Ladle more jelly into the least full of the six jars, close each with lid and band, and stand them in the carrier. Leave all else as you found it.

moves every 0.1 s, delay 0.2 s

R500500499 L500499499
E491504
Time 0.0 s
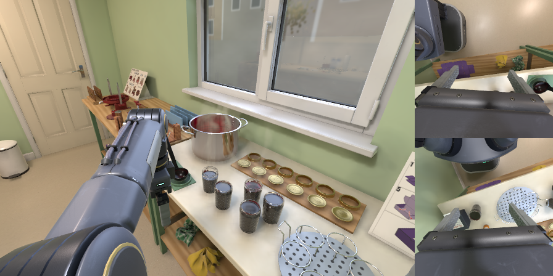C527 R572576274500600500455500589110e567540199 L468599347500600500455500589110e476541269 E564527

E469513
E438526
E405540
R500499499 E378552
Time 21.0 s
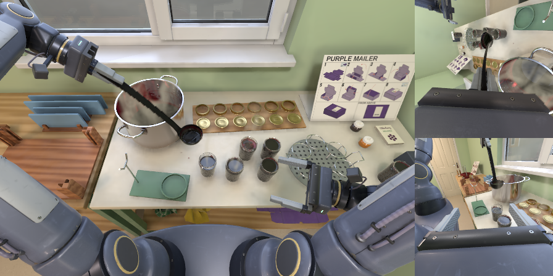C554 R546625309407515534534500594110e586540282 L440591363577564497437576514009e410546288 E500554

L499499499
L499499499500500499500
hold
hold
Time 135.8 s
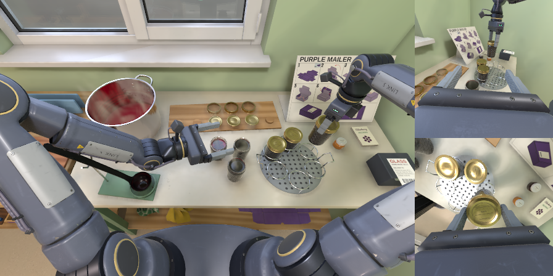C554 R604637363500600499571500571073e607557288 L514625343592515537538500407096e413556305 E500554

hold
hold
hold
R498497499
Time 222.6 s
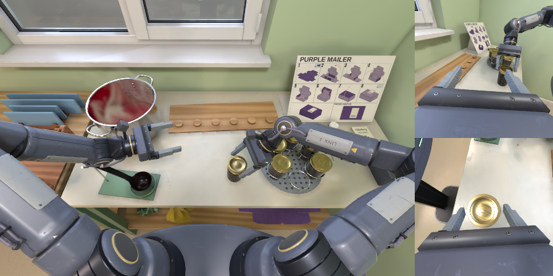C554 R526664339441579485475500597085e621598302 L474635351592515537538500407096e398559295 E500554

R500496498504484489500
R499497499506476485500
R500500499508472484500
R501502498510471485500
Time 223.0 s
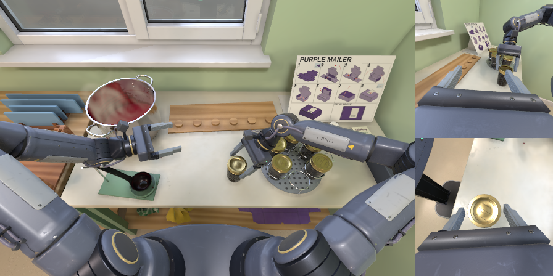C554 R526664338449584481465499594086e618595305 L473635350591515537538500407096e398559294 E500554

R502502499511469487500
R502502499512468489500
R502502499512466491500
R501502499512464493500
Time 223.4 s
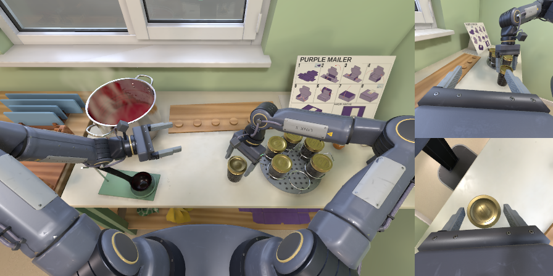C554 R526665338474594478433499574086e607589316 L474635350592515537538500407096e398559294 E500554

R501502500512463495500
R501501500511461497500
R501501500509459499500
R500500500506459501500
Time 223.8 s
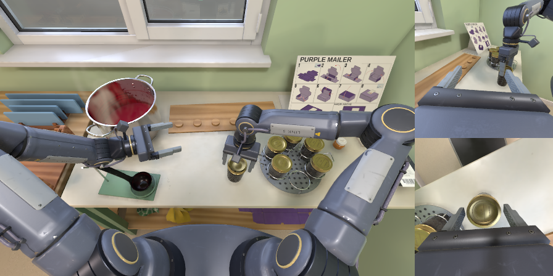C554 R527666338497599490403500523086e600586320 L474635350592515537538500407096e398559294 E500554

R500500500504461501500e504508500
R500500499502473500500
R500500499501488500500
hold
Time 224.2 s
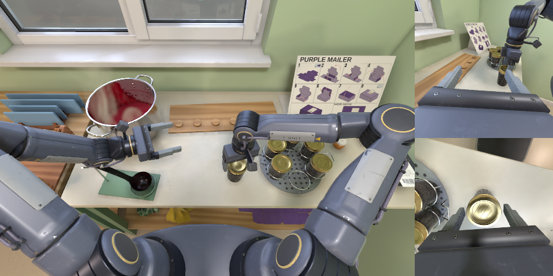C554 R527666339500600499405500470086e600587320 L474635350592515537538500407096e398559294 E500554

hold
R501499499500500500460
R501499499500500500460
R500500499500500500460
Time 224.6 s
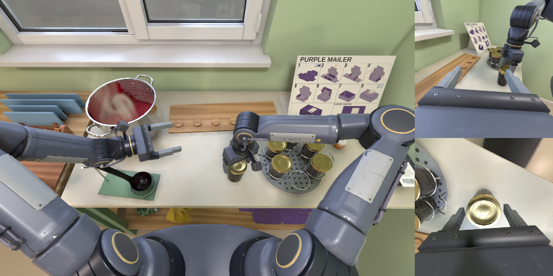C554 R527666339500600500411500454086e601587320 L474635350592515537538500407096e398559294 E500554

R500500499500500500460
R500500499500500500490
R500500499500500500490
R500501499500500500490
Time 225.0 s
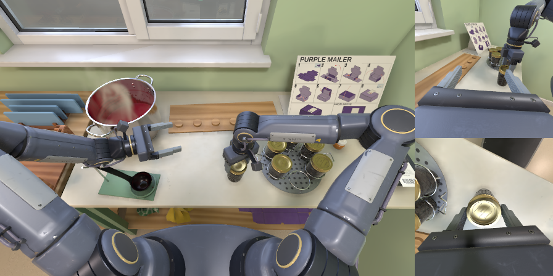C554 R527666339500600500411500454073e601587320 L474635350592515537538500407096e398559294 E500554

R500504499
R500506499500505500500
R500507499500522500500
R500507499500539500500e499499501
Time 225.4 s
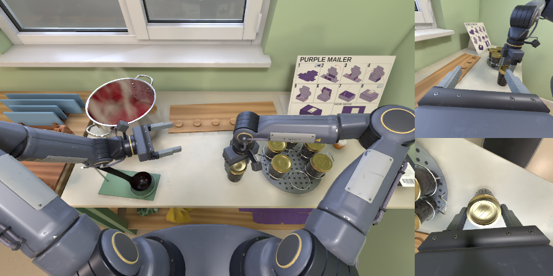C554 R527666339500600501411500454073e600587320 L474635350592515537538500407096e398559294 E500554

R500507499500547501500e497499501
R500507499500548501500e496498501
R500507499500548500500e497496501
R500507499500548501500
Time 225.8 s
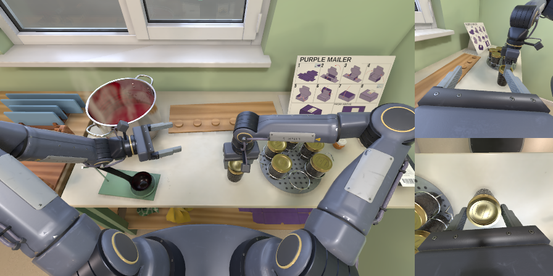C554 R527666339500600501400500500073e600585320 L474635351592515537538500407096e398559295 E500554

R500507499500549501500
R500507499500548501500
R500507499500548501500e497497501
R500507499500548501500e497498501
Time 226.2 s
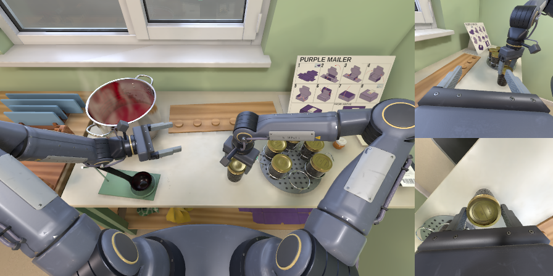C554 R527666339500600500424500565073e598581320 L474635351592515537538500407096e398559295 E500554

R500507499500548501500e496496500
R500507499500549501500e495495500
R500507499500548500500e495495501
R500507499500548500500e495494501
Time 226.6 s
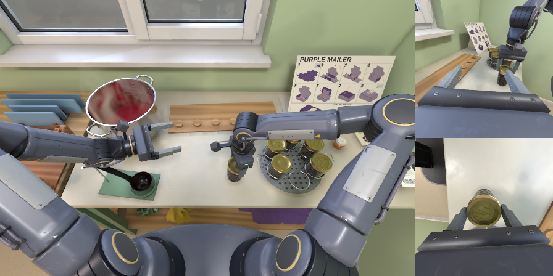C554 R527667339500600500484500599073e596578319 L474635351591515537538500407096e398559295 E500554

R500507499500548501500e495494500
R500507499500549500500e494494501
R500507499500549500500
R500507499500548500500
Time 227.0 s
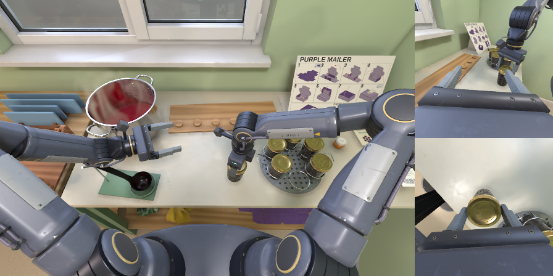C554 R527667339500600500552500586073e594574318 L474635351592515537538500407096e398559295 E500554

R500507499500549500500
R500507499500548500500e493494501
R500507499500548500500e493495501
R500507499500548500500e492494501
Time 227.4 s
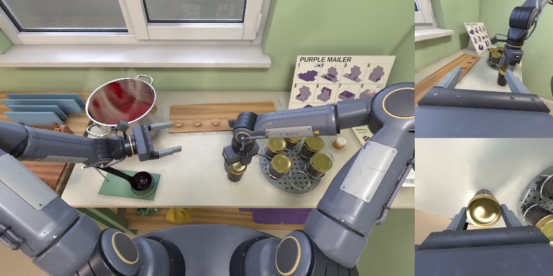C554 R527667339500600500595500532073e591569317 L474635351592515537538500407096e398559295 E500554

R500507499500549500500e491494501
R500507499500549500500e491494501
R500507499500549500500
R500506499500544500500
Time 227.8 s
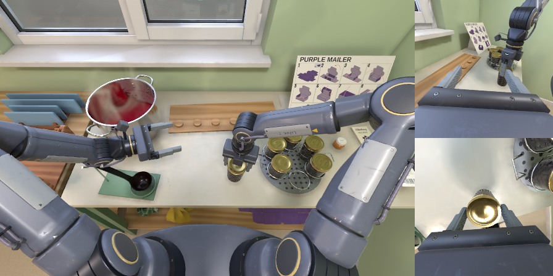C554 R527667339500600500593500463073e588565316 L474635351592515537538500407096e398559295 E500554

R500500499500528500500
R500494499
R501489499500499500500
R499485499501493500500
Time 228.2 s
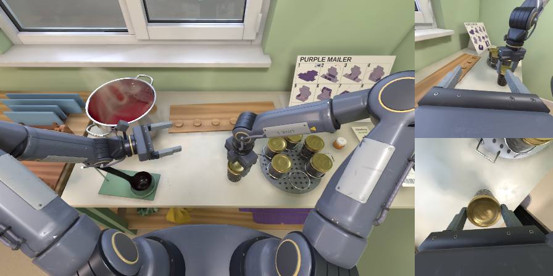C554 R527667339500600500557500418073e585561315 L474635351592515537538500407096e398559295 E500554

R496483501501485500500
R492479503500476500500
R487476505500467500500e502504503
R482474506500460500500
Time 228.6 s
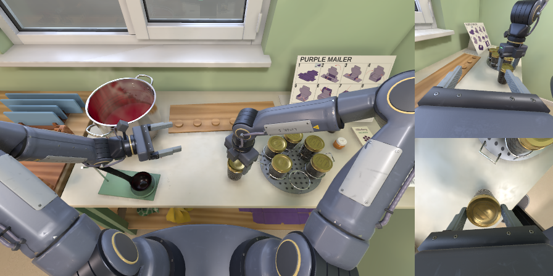C554 R526662339500600500565500424073e586559312 L474635350592515537538500407096e398559294 E500554

R479472508500456500500
R478471508500454500500
R478472508500453501500
R478472509500453501500e493511513
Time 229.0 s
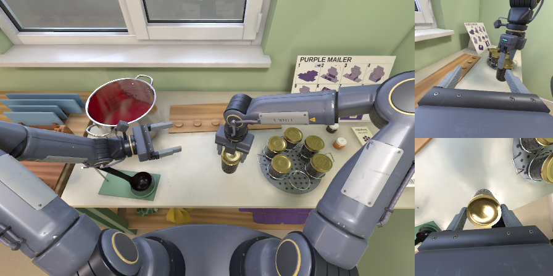C554 R519652342500600500596499471073e585561314 L474635350592515537538500407096e398559294 E500554

R477473509501454500500e490512515
R477474509501455500500
R476474509500453500500
R476475509500454501500 L503500498
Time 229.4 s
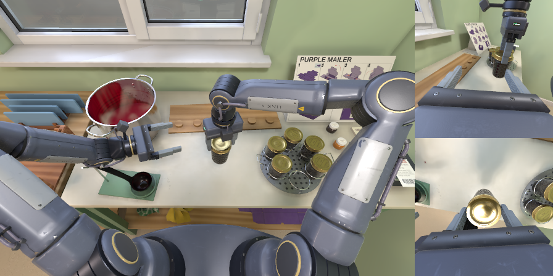C554 R511641345500600500595500530073e581565319 L474635350592515537538500407096e398559294 E500554

R475476509500455501500 L514499494
R476478509500457500500 L526499493
R479483508501463500500 L536499502
R483488506501471501500 L541500511
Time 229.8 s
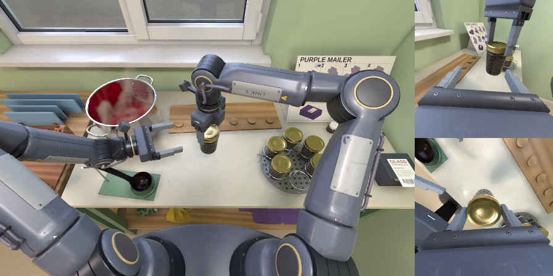C554 R499630350500600500547500588073e573568325 L476635349592515537538500407096e399559295 E500554

R492493503500484500500 L538499513
L530499510
L516499505e503507509
L505499501
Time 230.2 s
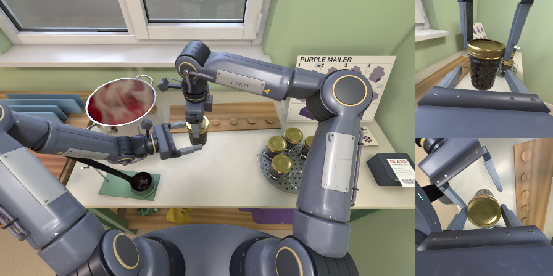C554 R492625353500600500506500600073e566571328 L492635353592515537538500407096e402563303 E500554

hold
hold
hold
L501500499500500500460
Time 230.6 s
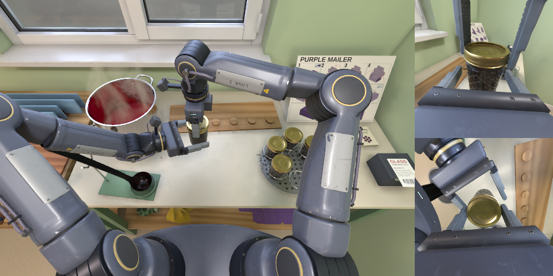C554 R492625353500600500506500600073e566571328 L496635355592515537538500407096e403564305 E500554

L501500499500500500460
L500499499500500500460
L500499499500500500460
L500499499500500500460
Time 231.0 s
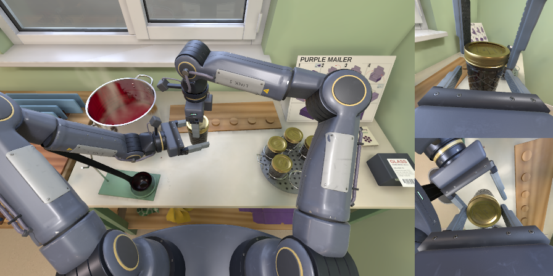C554 R492625353500600500506500600073e566571328 L496635355592515537538500407092e403564305 E500554

L501500499500500500460
R500498498500504500500 L501500499500500500490
R500498498500519500500e500500500 L501499499500500500490
R500498499500534501500 L500499499500500500490
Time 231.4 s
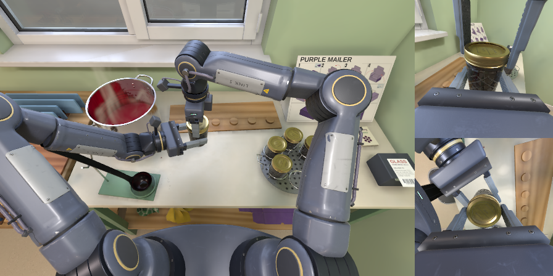C554 R492625353500600500506500600073e566571328 L496635355592515537538500407064e403564305 E500554

R500498499500541501500
R501498499500543500500
R501498498500545500500
R501498498500544500500
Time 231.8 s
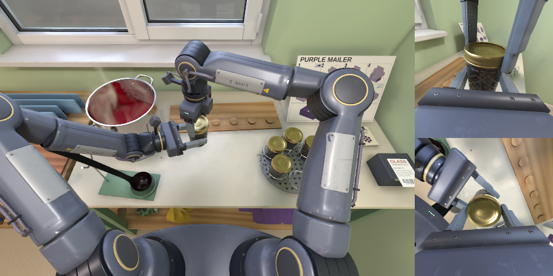C554 R492625353500600500546500589073e566569327 L496635355592515537537500407064e403564305 E500554

R500498499500545500500
R500498499500544500500
R501498499500544500500e498493495
R501498498500544500500
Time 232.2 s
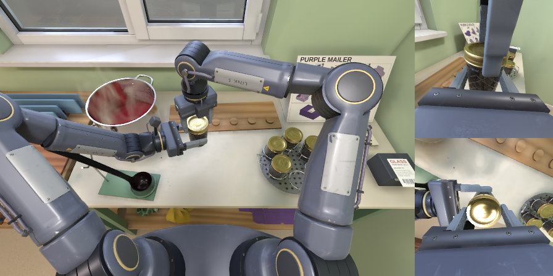C554 R492625353500600500591500541073e564564324 L496635354592515537537500407064e403564305 E500554

R501498499500544500500
R500498499500544500500
R500498499500542500500
R500498499500536501490
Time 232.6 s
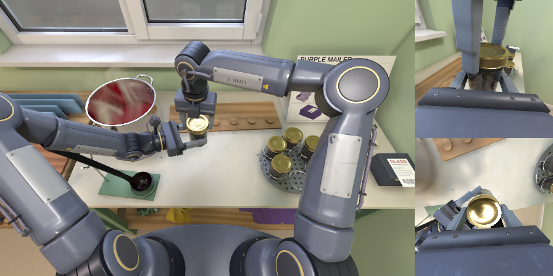C554 R492625353500600500599500486073e563560321 L496635354592515536536500407064e403564305 E500554

R501498499500522501490
R502499499500509500490
R501499499500504500490
hold
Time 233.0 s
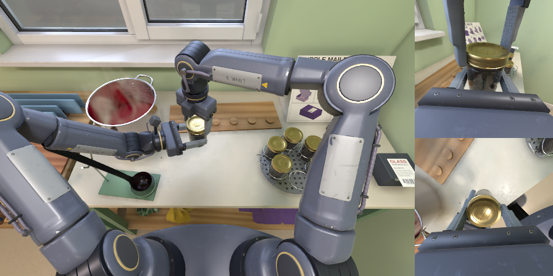C554 R492625353500600500580500440073e562557319 L496635354593515535535500406065e403564305 E500554

hold
hold
hold
hold
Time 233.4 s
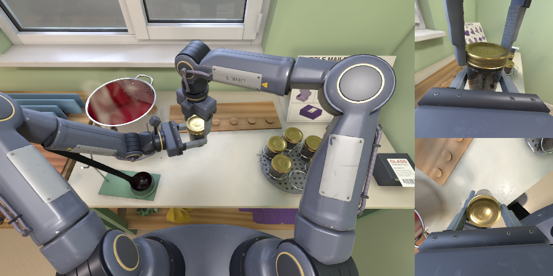C554 R492625353500600500578500437073e562556319 L496635354592515535536500407064e403564305 E500554

hold
hold
L501498500
hold
